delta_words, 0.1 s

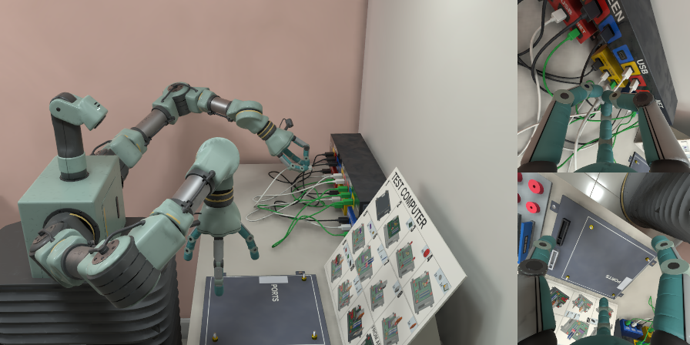R -81 641 960, 0 100 0, -2 0 100, 142, tips 0 -82 147, 71 41 147, -71 41 147. L 144 679 1568, 73 68 -5, 67 -74 -6, 5, tips 0 5 140, 13 -2 143, -13 -2 143. Base. Camera 805, 0 41 91, 100 0 0

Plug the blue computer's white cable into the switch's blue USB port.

R right 0 L right 44 down 7 away 7 tipnear 1 ccw 6 tipright 4 close 1t500494496i473507482m527506482
